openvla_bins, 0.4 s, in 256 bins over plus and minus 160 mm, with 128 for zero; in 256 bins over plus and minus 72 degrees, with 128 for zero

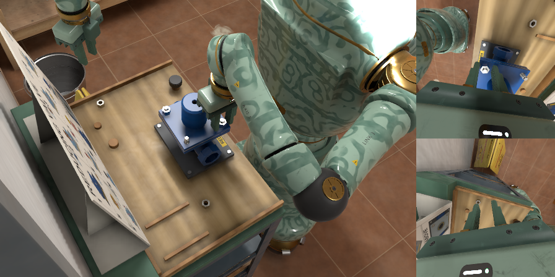R -287 -200 1001, -4 52 85, 45 -75 48, 27. L 31 -38 938, -5 54 84, -85 42 -32, 27. Base. Camera 898, 4 -53 -84

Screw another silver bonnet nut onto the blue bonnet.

128 128 128 128 128 128 62 129 119 108 128 126 125 62 128 128 128
